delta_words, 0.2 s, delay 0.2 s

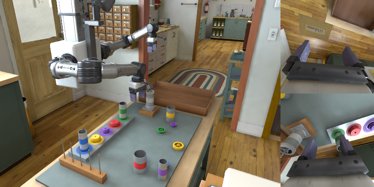R -12 519 1130, 0 100 0, -61 0 -79, 67. L 99 377 1756, 0 100 0, -36 0 -93, 94. Base. Camera 1513, 0 40 92, 100 0 0

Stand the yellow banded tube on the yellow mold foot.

R right 100 down 21 near 6 ccw 5 L right 0 B500500500
